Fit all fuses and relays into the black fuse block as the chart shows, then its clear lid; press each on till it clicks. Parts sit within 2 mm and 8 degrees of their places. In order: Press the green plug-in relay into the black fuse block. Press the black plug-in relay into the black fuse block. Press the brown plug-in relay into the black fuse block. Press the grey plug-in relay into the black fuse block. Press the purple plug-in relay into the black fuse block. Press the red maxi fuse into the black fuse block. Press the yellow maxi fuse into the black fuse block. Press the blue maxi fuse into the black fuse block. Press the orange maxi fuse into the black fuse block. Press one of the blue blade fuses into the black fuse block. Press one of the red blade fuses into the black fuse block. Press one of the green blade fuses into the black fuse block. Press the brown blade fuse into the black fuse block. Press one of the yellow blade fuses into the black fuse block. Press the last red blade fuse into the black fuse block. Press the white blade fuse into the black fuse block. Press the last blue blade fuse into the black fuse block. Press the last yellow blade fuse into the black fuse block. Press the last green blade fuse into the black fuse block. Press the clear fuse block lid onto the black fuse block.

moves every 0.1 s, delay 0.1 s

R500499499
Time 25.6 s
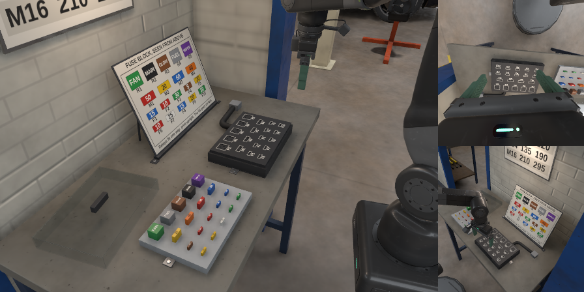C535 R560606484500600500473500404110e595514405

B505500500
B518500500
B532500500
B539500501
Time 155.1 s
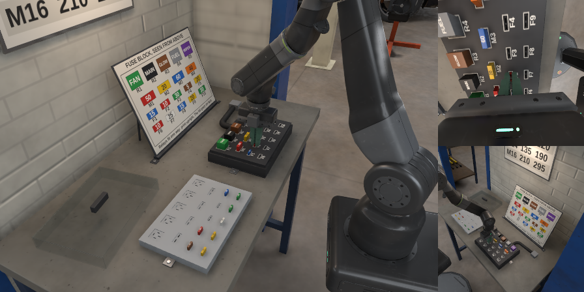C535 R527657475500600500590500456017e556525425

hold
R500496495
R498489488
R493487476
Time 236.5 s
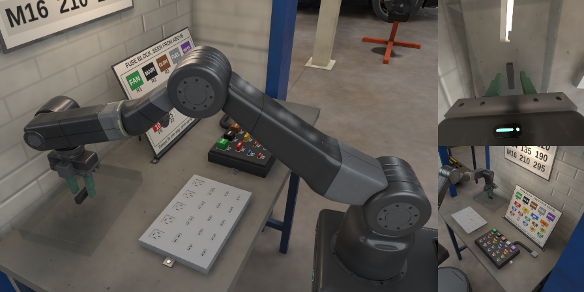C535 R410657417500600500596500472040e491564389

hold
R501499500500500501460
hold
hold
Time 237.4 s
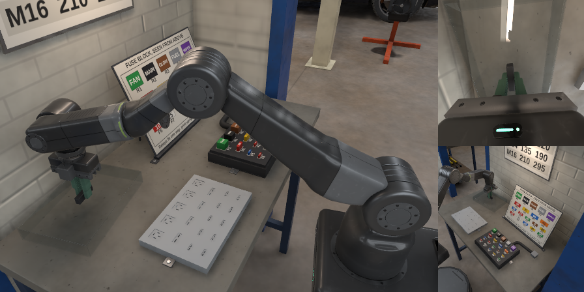C535 R410657417499600500596501472014e492564389

R503482500
R506470499
R511462499
R524460497500501500500
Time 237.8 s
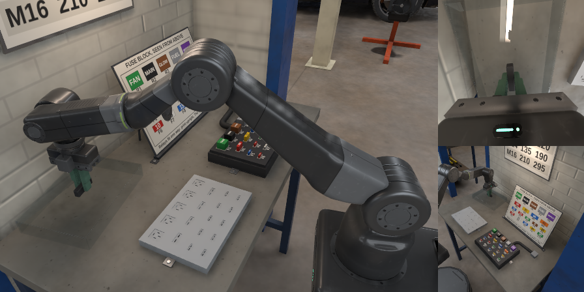C535 R412647417499600500596501472014e496557388

R537465496
R547477495500502500500
R552488495
R554495497500502499500
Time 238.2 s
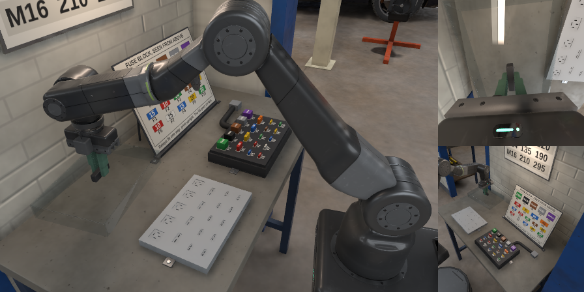C535 R434636415499600500595501470014e511539386

R554498499500502499500
R554499503
R554498506500501500500
R554498511500502500500
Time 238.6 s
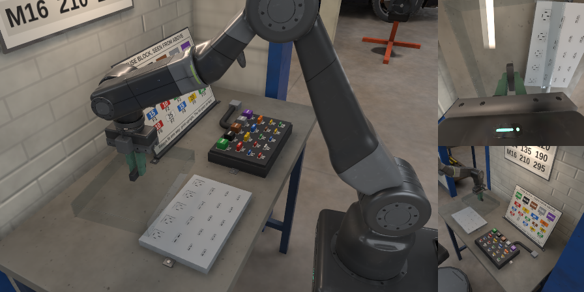C535 R454637416499600500595501468014e527528386

R552498515500502499500
R550499520500502499500
R548499524500502499500
R546499529500502500500
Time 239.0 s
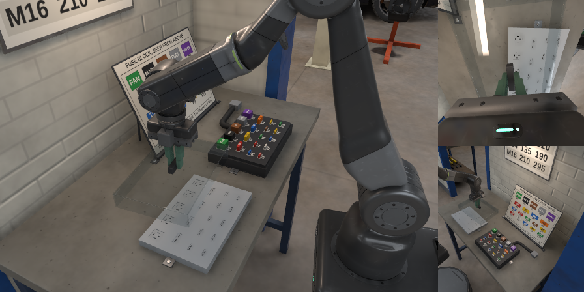C535 R476637425499600500594501465014e540521389

R544499532500502500500
R541498535500502500500
R539498538500502499500
R536498541501502499500
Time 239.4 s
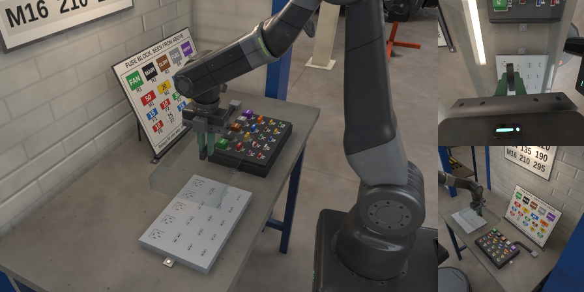C535 R494637440499600499593500462014e548518394

R533499543501502500500
R531499544500502500500
R529499545
R529498545501502499500
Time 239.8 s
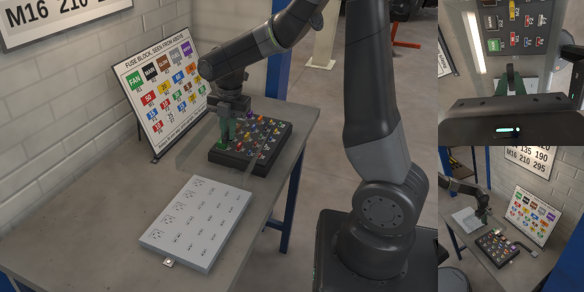C535 R508637459499600499592500460014e552519402

R529498545
R529499545501502500500
R527500543500502500500
R524502538500502500500
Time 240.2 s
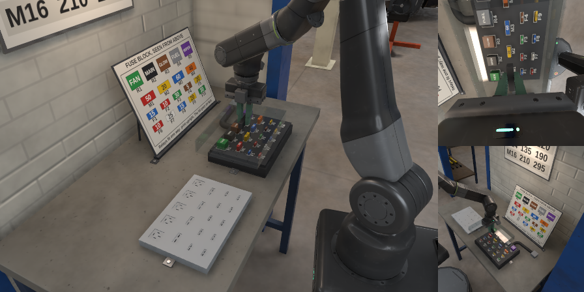C535 R520637478499600499590500457014e553522413

R521504532
R514510522
R508515512
R503515504
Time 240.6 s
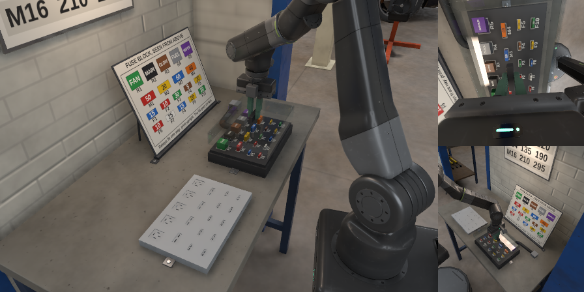C535 R527642489499600500590501456014e553526421

R501512500
R500505499
hold
hold
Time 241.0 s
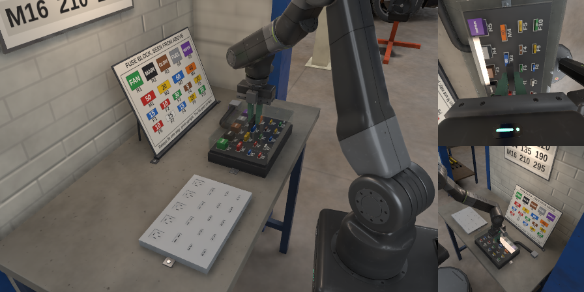C535 R527646489499600500590501456014e552527423

hold
R501499499
R501500498
R500501497
R500503497
R500505498
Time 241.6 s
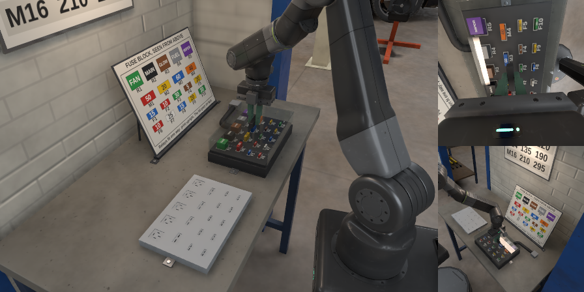C535 R527647489499600500590501456014e552527423

R501508499500500499500
R500510499
R500511498500500500500
R501516498
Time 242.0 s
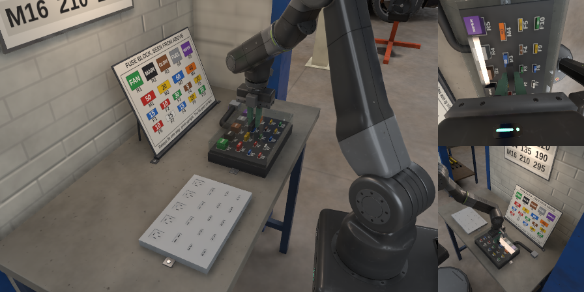C535 R527649489500600500590500456014e551528425

R501518498
hold
R501514498
R501508498
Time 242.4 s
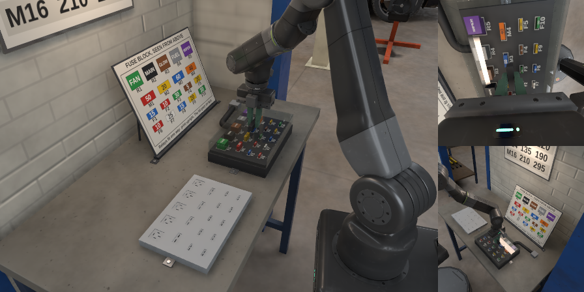C535 R527649489499600500590501456014e551528425

R501502498
R501498498
R501496498
R501495498
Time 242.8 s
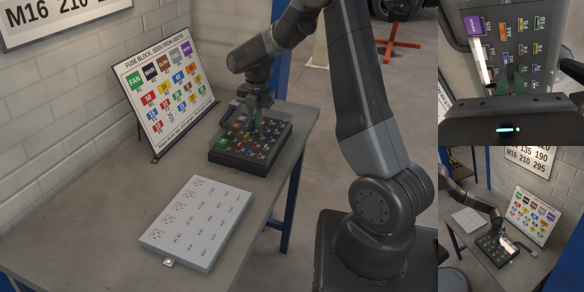C535 R527649489500600500590500456014e551528424

hold
hold
R501496498500500500526
hold
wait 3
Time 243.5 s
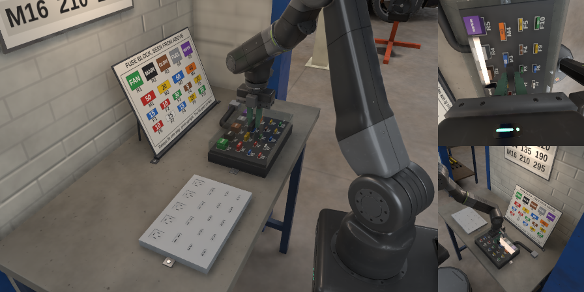C535 R527648489500600500590500456037e551528424

hold
R500494500
R501482499
R505470497
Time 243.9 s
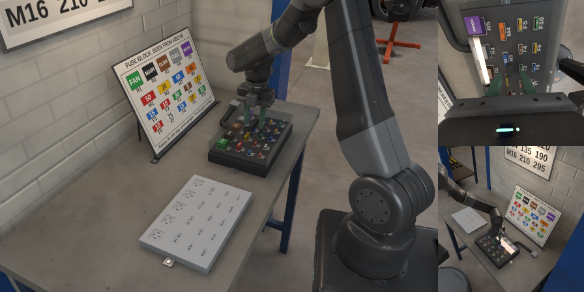C535 R527646489500600500590500456040e552526422

R511461493
R517460491
R521466489
R520474489
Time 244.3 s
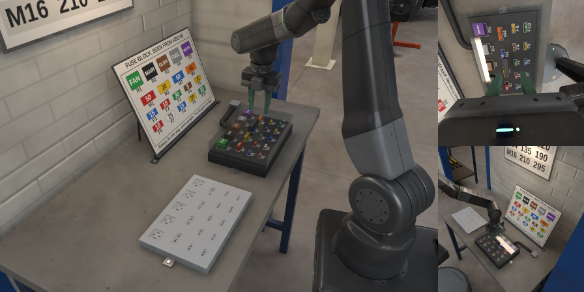C535 R532630486499600500590501456040e561520412

R516481490
R511488494
R505495497
hold
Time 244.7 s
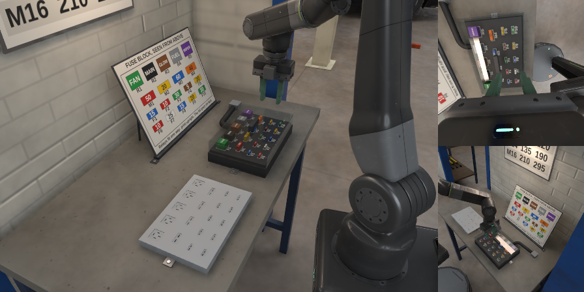C535 R538623483499600500590501456040e565518408

hold
hold
hold
R499499498
hold
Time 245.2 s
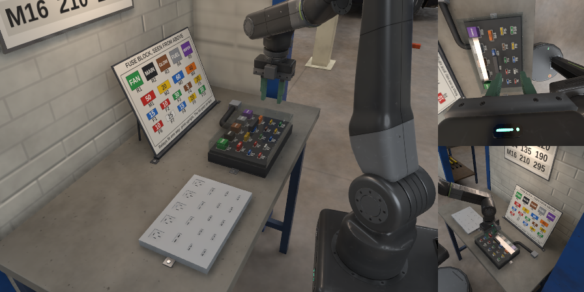C535 R538623483500600500590500456040e564518408

hold
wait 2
R500500498
hold
hold
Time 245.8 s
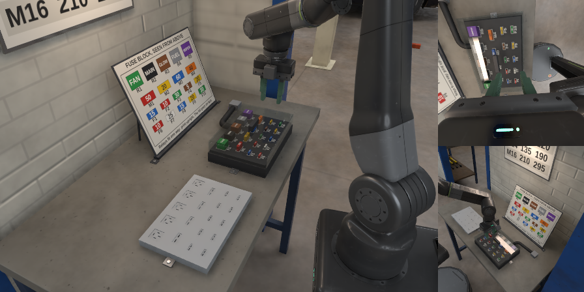C535 R538623483500600500590500456040e564517408

hold
hold
hold
hold
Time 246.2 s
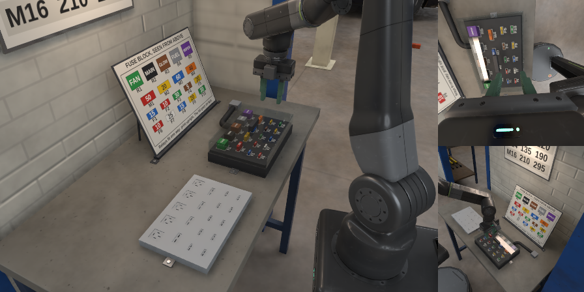C535 R538623483500600500590500456040e564517408

hold
hold
hold
hold
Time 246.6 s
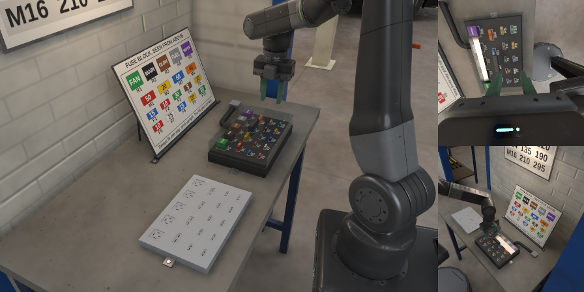C535 R538623483500600500590500456040e564517408

done
